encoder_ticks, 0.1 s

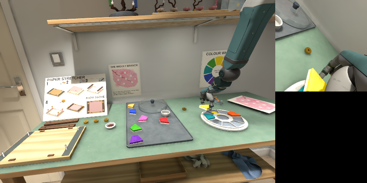R joints 30 51 111 -19 -7, 537 -264 80, -4 -7 -100, 91 -41 0, 26, tips 15 18 124, 15 73 125, 6 45 67. Torso joints 744. Base. Camera 212 423 406, 79 -53 -31, -57 -82 -6
2390,2623,3311,1837,1965,26,15,18,124,15,73,125,6,45,67,744,0,0,2048

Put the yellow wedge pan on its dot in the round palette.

2449,2654,3254,1856,1944,11,14,24,123,16,67,125,6,45,67,744,0,0,2048
